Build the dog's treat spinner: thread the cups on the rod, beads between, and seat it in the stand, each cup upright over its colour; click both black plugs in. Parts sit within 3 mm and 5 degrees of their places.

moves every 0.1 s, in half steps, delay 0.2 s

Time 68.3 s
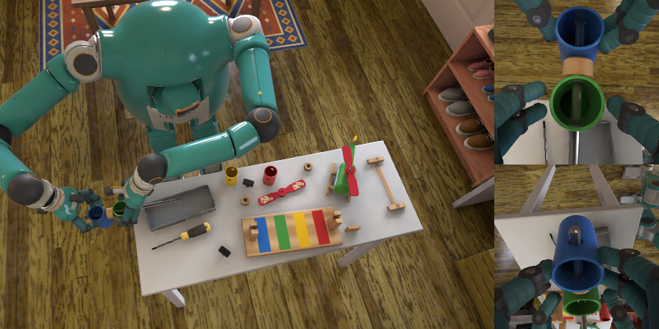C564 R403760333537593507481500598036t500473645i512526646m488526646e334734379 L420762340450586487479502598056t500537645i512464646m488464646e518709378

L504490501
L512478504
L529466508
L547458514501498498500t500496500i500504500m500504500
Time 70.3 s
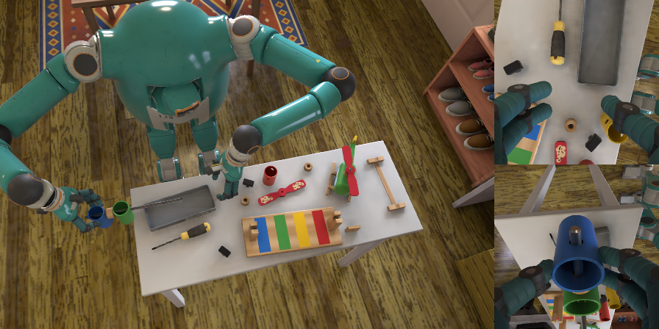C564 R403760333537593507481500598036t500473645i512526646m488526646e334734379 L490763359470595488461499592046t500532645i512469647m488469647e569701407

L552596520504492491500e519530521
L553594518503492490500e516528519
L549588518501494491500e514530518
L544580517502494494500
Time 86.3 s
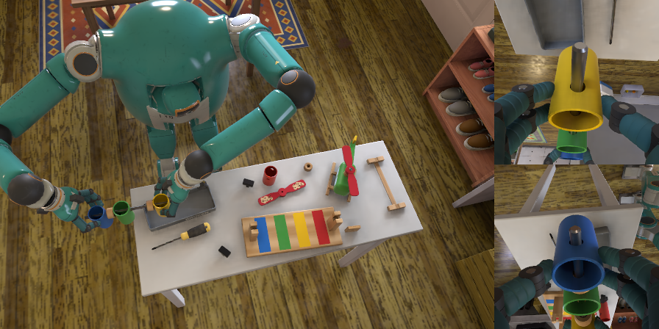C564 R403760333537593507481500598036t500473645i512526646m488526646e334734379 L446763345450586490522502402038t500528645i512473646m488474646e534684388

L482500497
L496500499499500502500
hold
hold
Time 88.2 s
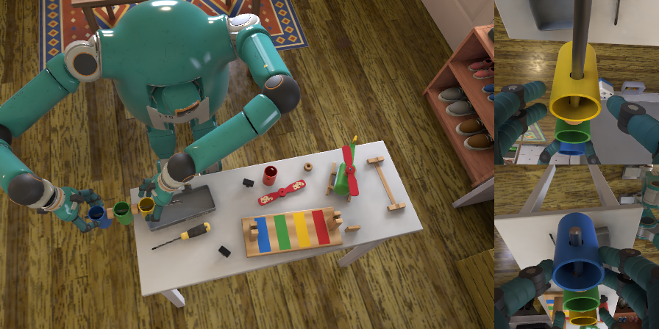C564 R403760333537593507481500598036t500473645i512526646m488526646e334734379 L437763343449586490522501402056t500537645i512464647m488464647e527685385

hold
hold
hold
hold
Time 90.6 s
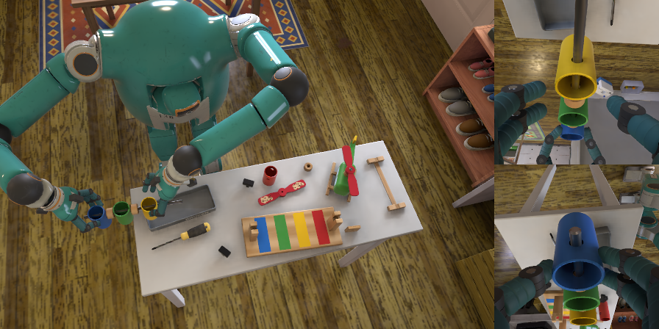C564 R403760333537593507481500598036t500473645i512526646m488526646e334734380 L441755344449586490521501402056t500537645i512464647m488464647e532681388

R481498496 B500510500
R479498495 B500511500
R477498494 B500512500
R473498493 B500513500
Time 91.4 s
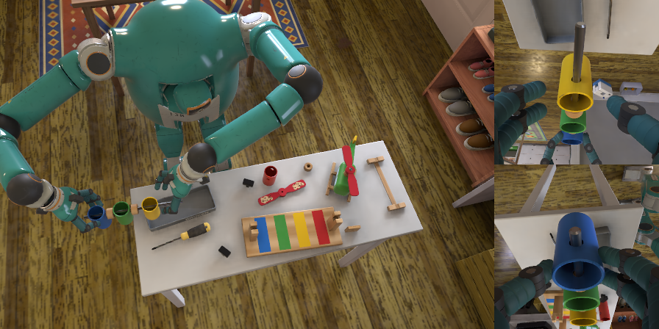C564 R403760333537592507481500598036t500473645i512526646m488526646e340733385 L451755346449586490521501402056t500537645i512464647m488464647e541681390

R469500492 B500516500
R469498492 B500516501
R470498493 B500515501
R470498493 B500515500
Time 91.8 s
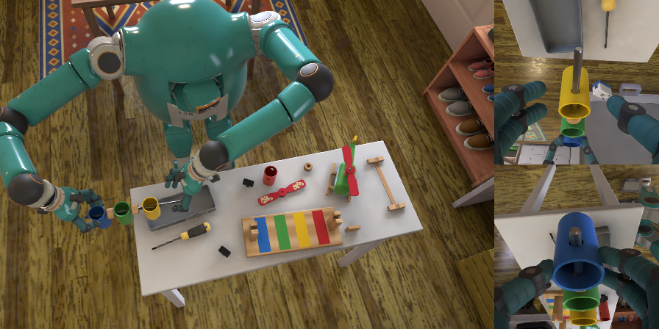C564 R403760333537592507481500598036t500473645i512526646m488526646e344731389 L458755348449586490521501402056t500537645i512464647m488464647e548681392

R473498493 B500514500
R475500494 B500513500
R476500495 B500512500
R477498494 B500511500
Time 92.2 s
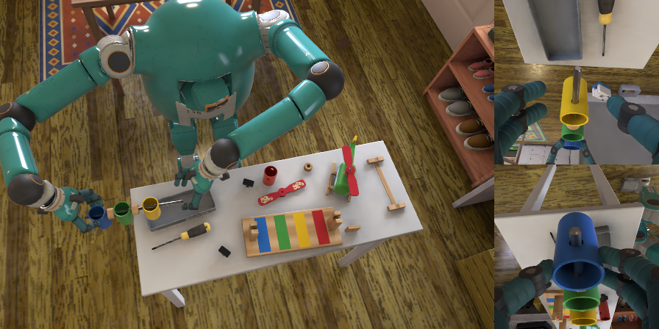C564 R403760333538592507480500598036t500473645i512526646m488526646e349730392 L464755349449586490522501402056t500537645i512464647m488464647e554681393

R482498494 B500509500
R485498497 B500507500
R490500497 B500506500
R492500497 B500504500
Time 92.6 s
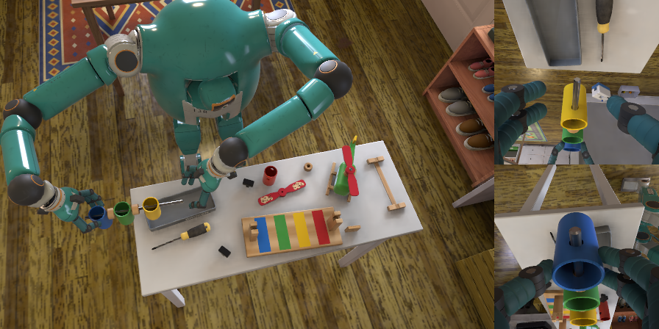C564 R404760333537592507480500598036t500473645i512526646m488526646e353730394 L469755350449586490522501402056t500537645i512464647m488464647e559681395

hold
R497498500
hold
hold
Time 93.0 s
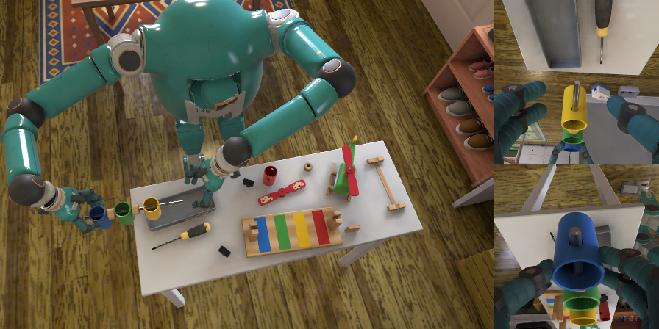C564 R404760333537592507480500598036t500473645i512526646m488526646e355729395 L471755351449586490522501402056t500537645i512464647m488464647e560681395

hold
hold
hold
hold
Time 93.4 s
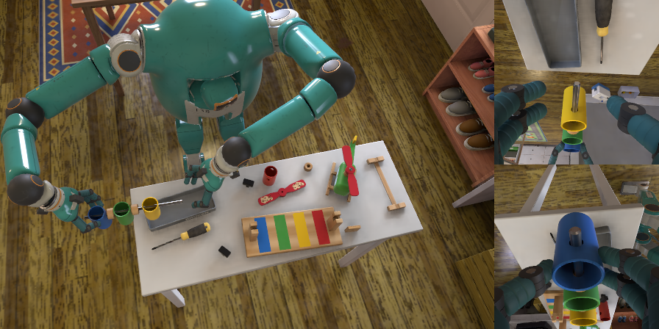C564 R403760333537592507480500598036t500473645i512526646m488526646e355729395 L470755351449586490522501402056t500537645i512464647m488464647e560681395

R509498501 L511492505501500498500t500496500i500504500m500504500
R521498505 L526484511501500496500t500495500i500505500m500505500
R537498510 L549472520501500491500t500500501i500501500m500501500
R552498513502500497500 L568462529502500487500t500494499i500505499m500505499
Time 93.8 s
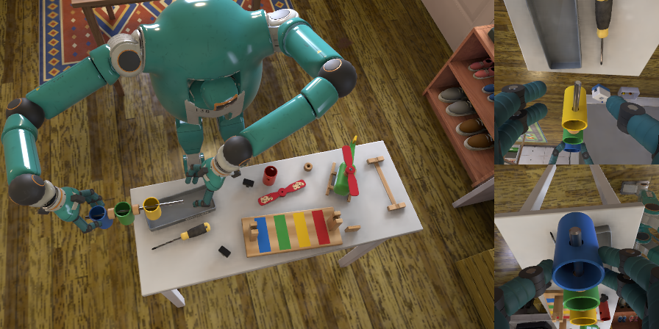C564 R404760333537592507481500598036t500473645i512526646m488526646e355729395 L472754351450586490522502402053t500535645i512465647m488465647e561681395

R563498515 L580454535503500485500t500498500i500502500m500502500
R569498517501500496500 L586452537504500483500t500492498i500506499m500506499
R572498517 L589456537506500482500t500500501i500500501m500500501
R572498517501498496500 L588468538506500482500
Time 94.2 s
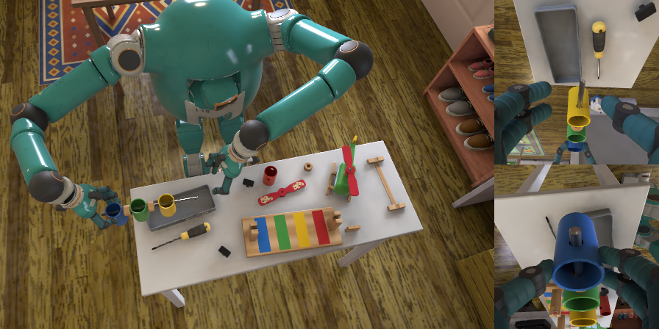C564 R416760336538592508480500598036t500473645i512526646m488526646e357732392 L488746357459591491522501402045t500531645i512469646m488469646e570674403

R570498516 L583496539506500482500t500503501i500498500
R570498516502500497500 L578524539506500482500m500499500
R572498517502500497500 L575550539506500482500e527498527
R570498516 L570568540504500481500
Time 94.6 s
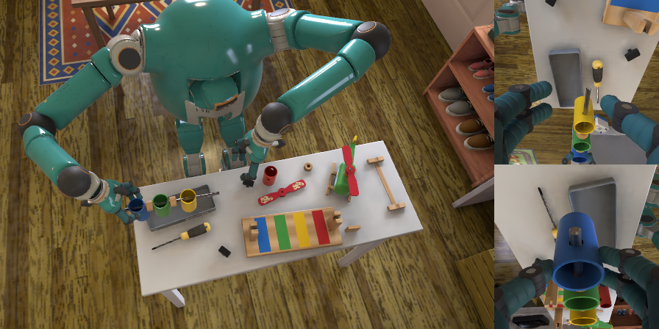C564 R432760340539592508480500598036t500473645i512526646m488526646e362735387 L507742366471596494522501402045t500531646i512469647m488469647e580669413

R564498514501500496500 L567574540503500482500
R557500513 L570578540504500483500
R542498510 L571576538504500483500
R527498507 L571574541504500481500
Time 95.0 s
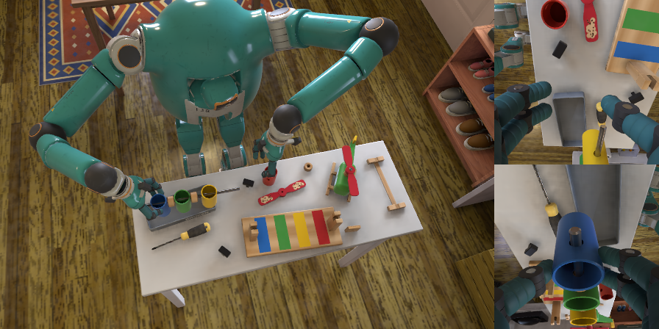C564 R447760343541591509480499598036t500473645i512526646m488526646e370738381 L522756375484599497522501402046t500532646i512469646m488469647e586670418

R512498504 L571574541504498481500
L571572541504498481500e514514505
L573572542506500482500
L574570541504500483500e529536508
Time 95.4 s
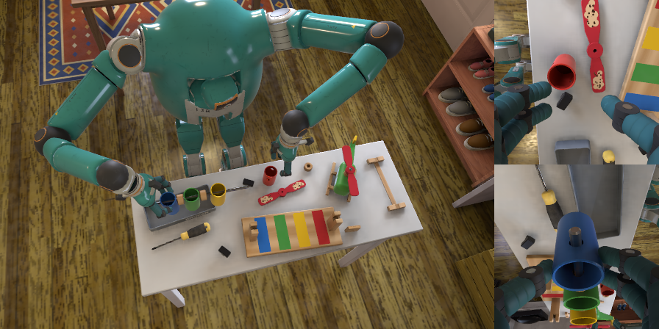C564 R452760344541591509480499598036t500473645i512526646m488526646e373739378 L538773383497600500523501403046t500532646i512469646m488469647e592674421

L574572541503500482500e536548511
L576570542504500481500e540560513
L569560537503500482500
L560562536503500485500e525548510
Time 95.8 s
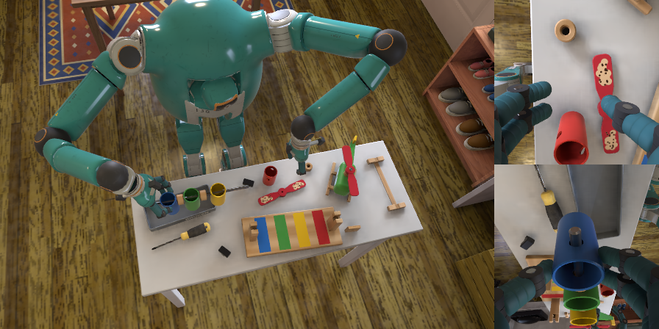C564 R452760344541591509480499598036t500473645i512526646m488526646e373739378 L555788392510599503523501403046t500532646i512469646m488469647e597682422

L544540524501500488500e521538512
L530526517500500493500e513526509
L516516509e507514505
Le500502503
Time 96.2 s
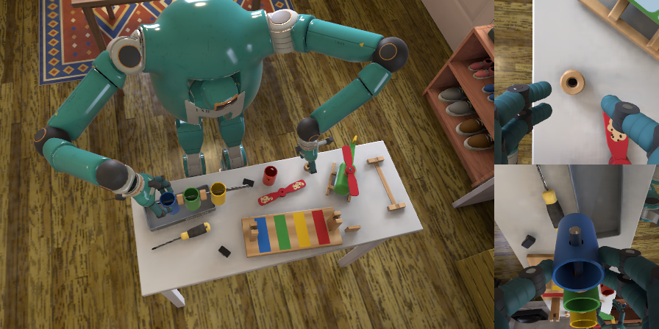C564 R452760344541591509480499598036t500473645i512526646m488526646e373739378 L567799399519598505523500403046t500532646i512469646m488469647e603691426

hold
hold
hold
hold
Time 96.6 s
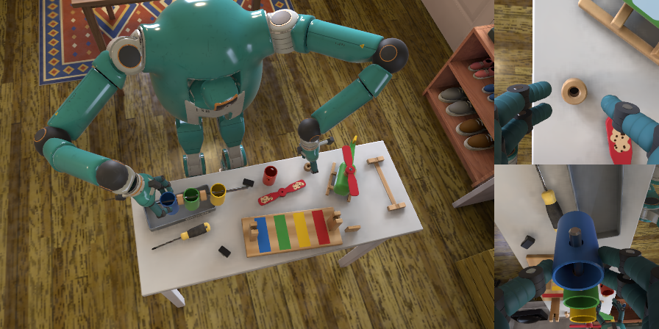C564 R452760344541591509480499598036t500473645i512526646m488526646e373739378 L568800399520598504523500403046t500532646i512469646m488469647e604693426

hold
hold
hold
hold
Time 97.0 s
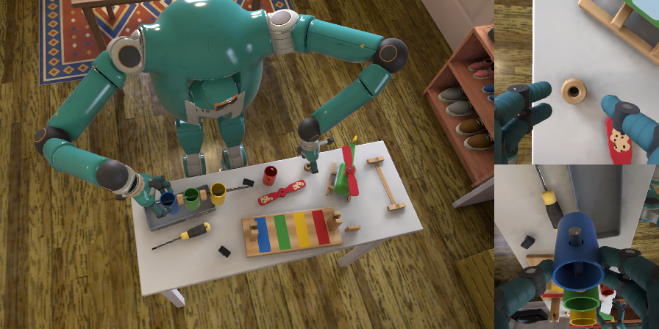C564 R452760344541591509480499598036t500473645i512526646m488526646e373739378 L568800399520598504523500403046t500532646i512469646m488469647e604693426

hold
hold
hold
hold
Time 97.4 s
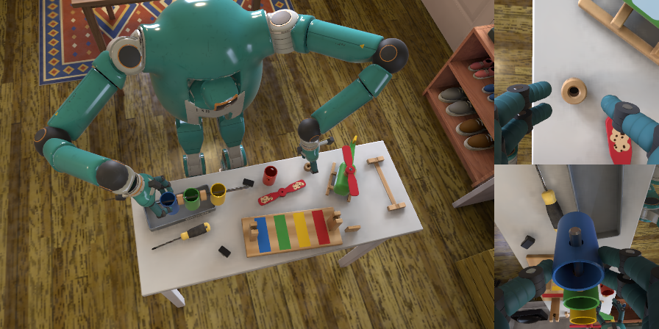C564 R452760344541591509480499598036t500473645i512526646m488526646e373739378 L568800399520598504523500403046t500532646i512469646m488469647e604693426

hold
L500508500501498498500
L500520503t500497500i500503500m500503500
L502532501t500496499i500502500m500503499
L503538502t500497500i500502500m500503500
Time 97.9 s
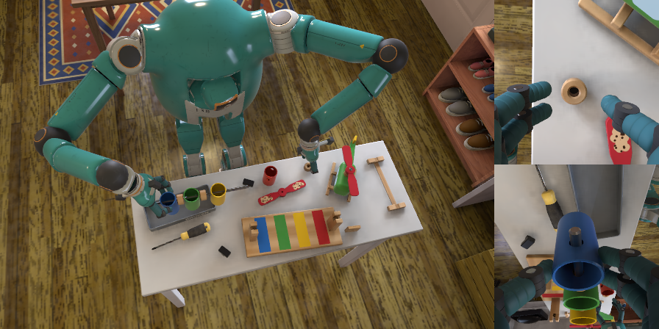C564 R452760344541591509480499598036t500473645i512526646m488526646e373739378 L568801399520598505523500403046t500532646i512469646m488469647e604694426

L502532501t500495500i500504500m500505500
L502522501i500504500
L500510500t500495500i500504500m500505500
Lt500495500i500504500m500505500
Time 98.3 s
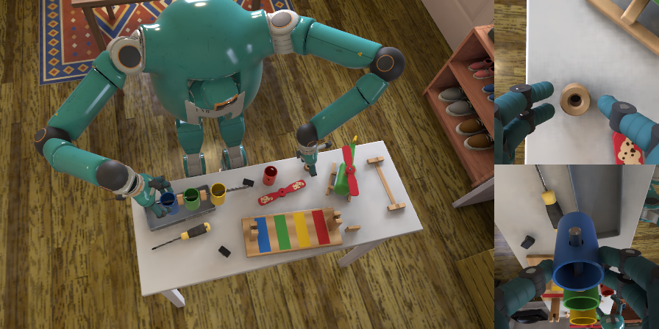C564 R452760344541591509480499598036t500473645i512526646m488526646e373739378 L568808400521598505524500403039t500528645i512471646m488472647e604698423

L500500500t500495500i500504500m500505500
Lt500495500i500504500m500505500
Rt500534485i500475493m500470487 Lt500495500i500504500m500505500
Lt500501500i500504500m500502500
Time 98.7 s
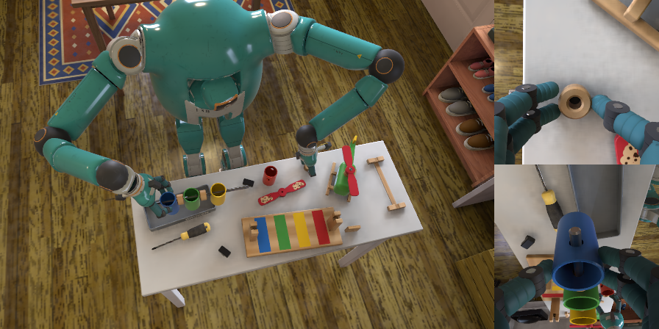C564 R452760344541591509480499598036t500473645i512526646m488526646e373739378 L568809400521598505524500403028t500522645i512476646m488478647e603699422

Lt500498499i500501500
Lt500492497i500504499m500506498
Lt500486495i500507498m500509497
L501494498t500485495i500510497m500511496
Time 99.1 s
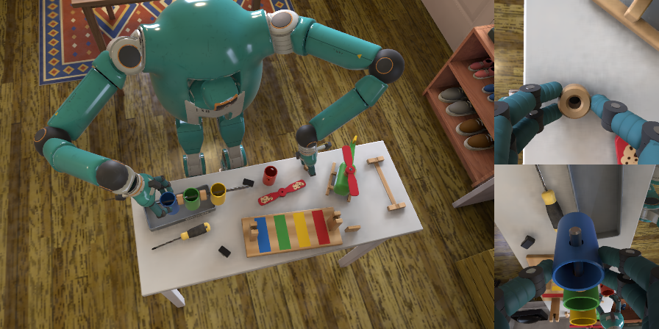C564 R452760344541591509480499598036t500473645i512526646m488526646e373739378 L568809400520598505524500403025t500521646i512479647m488480647e604699422

L498484496500500503500m500511496
L490472490497500510500i500511496
L480462483495500521500
L470450473493500534500
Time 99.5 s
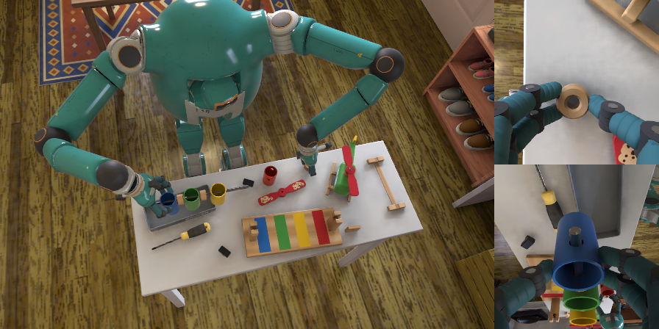C564 R452760344541591509480499598036t500473645i512526646m488526646e373739378 L568808399520598505524500403021t500518645i512479646m488481646e604698423

L460440464489500546500
L451436455487502557500e522482562
L443436449485502563500
L439436444482500566500
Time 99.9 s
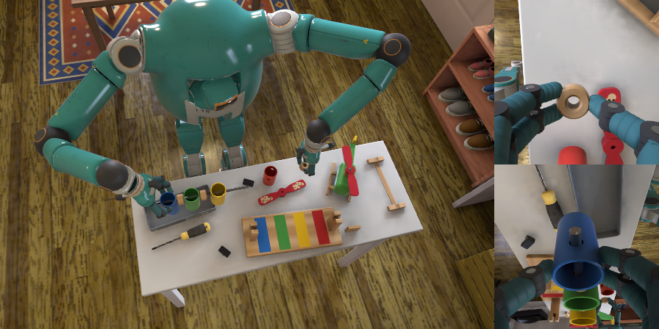C564 R452760344541591509480499598036t500473645i512526646m488526646e373739378 L561797394496600500524501403021t500518645i512479646m488481646e608694434

L439438444484500567500
L437436443484500567500
L435438444481500568500
L435440446482502566500
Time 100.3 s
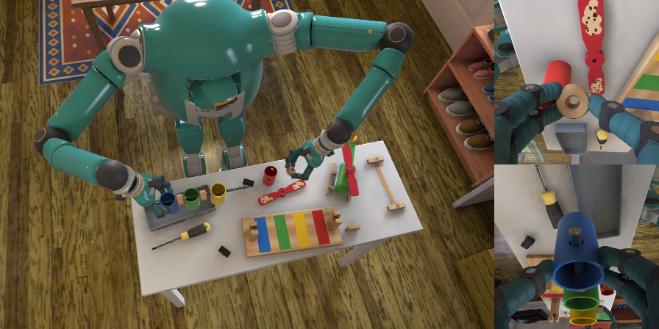C564 R452760344541591509480499598036t500473645i512526646m488526646e373739378 L547783382450586489523501403021t500518645i512479646m488481646e612695443

L438444449483502564500
L447452454487500557500
L455462463489500546500
L467472474491500533500
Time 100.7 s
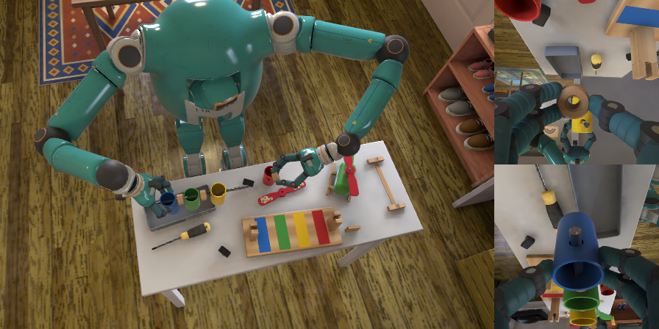C564 R452760344541591509480499598036t500473645i512526646m488526646e373739378 L533769369416551480523500403021t500518645i512479646m488481646e614707441

L479482485495500521500
L490492493497500510500
L496498499
hold
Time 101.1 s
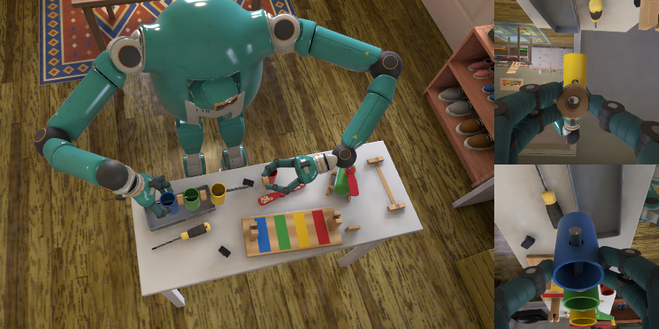C564 R452760344541591509480499598036t500473645i512527646m488526646e373739378 L526761363406527477523500403021t500518645i512479646m488481646e613718438

hold
L494504498499500502500
L486508495499500504500
L476512493498502506500
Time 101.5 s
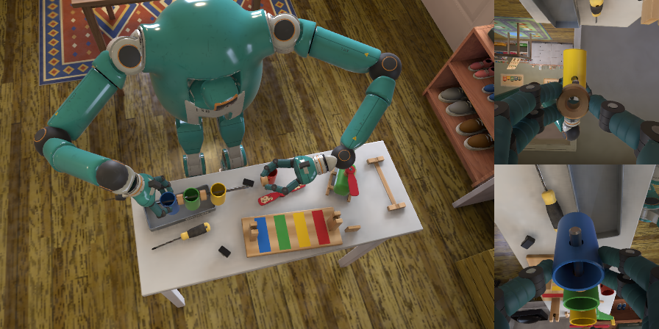C564 R452760344541591509480499598036t500473645i512526646m488526646e373739378 L525761362406525477523500403021t500518645i512479646m488481646e613718437

L468514490498502506500
L464514489499502504500
L467508491499502504500
L469504492
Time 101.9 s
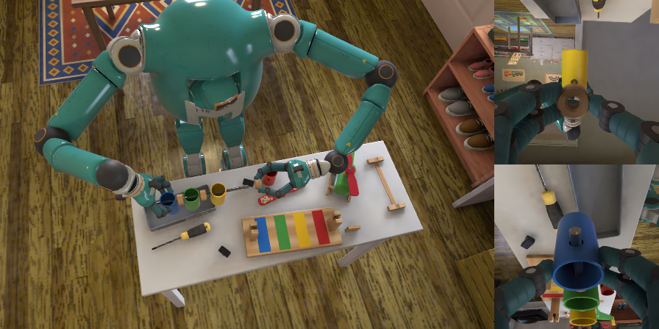C564 R452760344541591509480499598036t500473645i512526646m488526646e373739378 L519764361405521478522500403021t500518645i512479646m488481646e611723434

L469502492
L458500490e485500472
L449498488
L443498487
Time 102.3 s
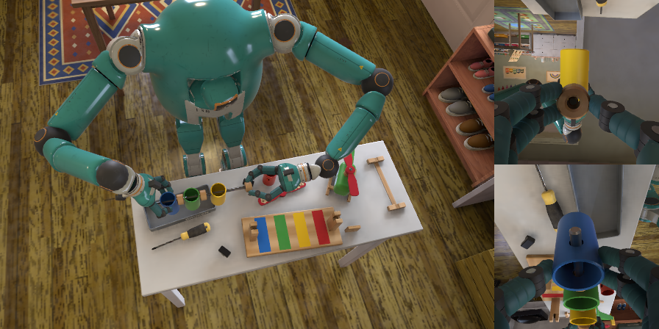C564 R452760344541591509480499598036t500473645i512527646m488526646e373739378 L512764359404519479522500402021t500518645i512479646m488481646e608727429

L443500487
L457498489
L473498493
L487500498
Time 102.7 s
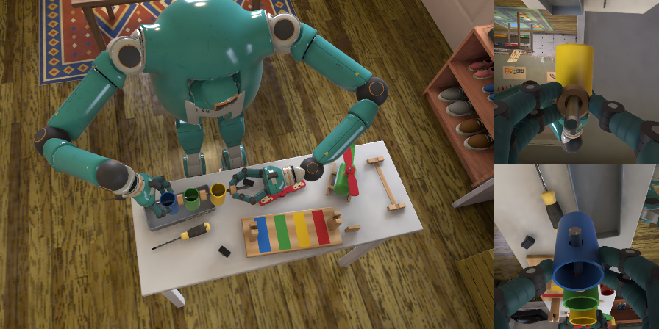C564 R452760344541591509480499598036t500473645i512527646m488526646e373739378 L500764356404519479521500402021t500518645i512479646m488481646e604728422

hold
hold
hold
Lt500494498i500506499m500505499
